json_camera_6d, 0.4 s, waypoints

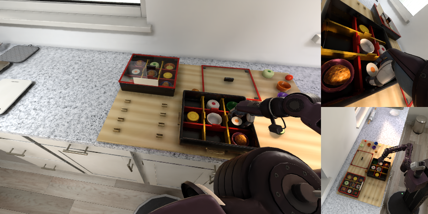R 296 53 552, 0 62 78, -67 -58 46, 24, tips 13 14 104, 13 64 105, 6 37 57, -8 34 51, -18 33 46. Base. Camera 1421, 0 -62 -78
{"arm": {"position": [0.296, 0.053, 0.552], "rotation": [-0.741, 0.527, -0.416, -0.672, -0.581, 0.460], "gripper": 0.024, "thumb": [0.013, 0.014, 0.104], "index": [0.013, 0.064, 0.105], "middle": [0.006, 0.037, 0.057], "ring": [-0.008, 0.034, 0.051], "little": [-0.018, 0.033, 0.046]}, "base": [0.000, 0.000, 0.000]}

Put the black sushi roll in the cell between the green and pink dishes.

{"arm": {"position": [0.295, 0.053, 0.553], "rotation": [-0.741, 0.527, -0.417, -0.672, -0.581, 0.460], "gripper": 0.022, "thumb": [0.013, 0.014, 0.104], "index": [0.013, 0.064, 0.105], "middle": [0.006, 0.037, 0.058], "ring": [-0.008, 0.034, 0.052], "little": [-0.018, 0.033, 0.046]}, "base": [0.000, 0.000, 0.000]}
